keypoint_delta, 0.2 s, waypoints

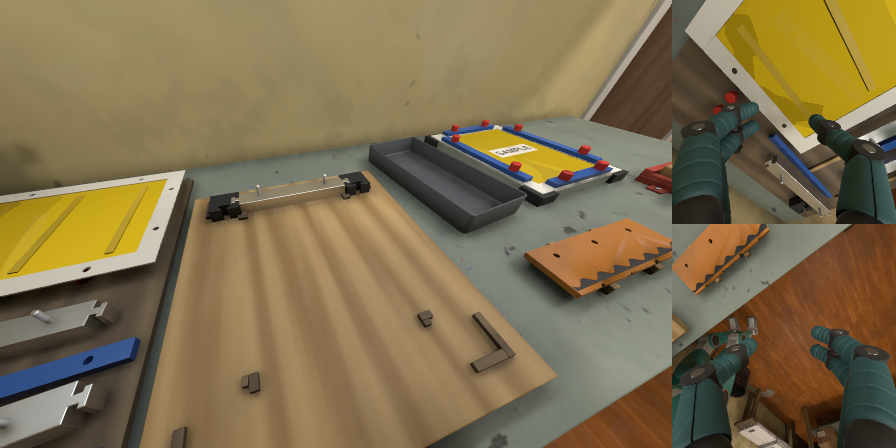R 468 47 50, 0 100 0, 98 0 -19, 59, tips 0 -39 146, 12 38 147, -12 38 147. L -506 159 181, -3 100 1, 93 4 -38, 55, tips 0 36 145, 12 -36 147, -12 -36 147. Base. Head 12 41. Camera 247, 0 66 75, 100 0 0

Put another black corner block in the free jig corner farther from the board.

R500500500495500501504500499t500499500i500501500m500501500 L439500481507500506493500494t500500500 B500500500 E500500
